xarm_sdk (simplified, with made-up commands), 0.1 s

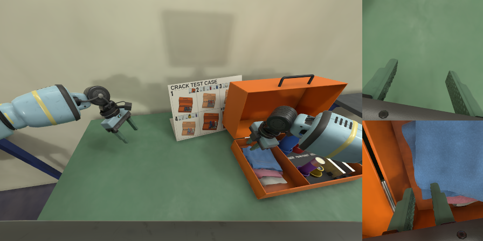R 483 -336 61, 16 4 -99, -97 -16 -16, 24. L 506 234 115, -10 -35 -93, -97 26 1, 70. Base. Head 0 44. Camera 148 0 550, 72 0 -70, 0 -100 0
right.set_servo_cartesian([482.8, -336.5, 60.6, -170.8, 0.5, -80.6])
right.set_gripper_position(183)
left.set_servo_cartesian([505.6, 234.5, 115.3, 179.5, -21.5, -104.7])
left.set_gripper_position(537)
base.move(0.0, 0.0, 0.0)
head.move(0.1, 44.0)

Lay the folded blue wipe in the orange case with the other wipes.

right.set_servo_cartesian([482.8, -337.5, 51.6, -170.8, 0.5, -80.6])
left.set_servo_cartesian([505.6, 234.6, 115.4, 179.5, -21.5, -104.7])
base.move(0.0, 0.1, 0.0)
head.move(0.1, 44.1)
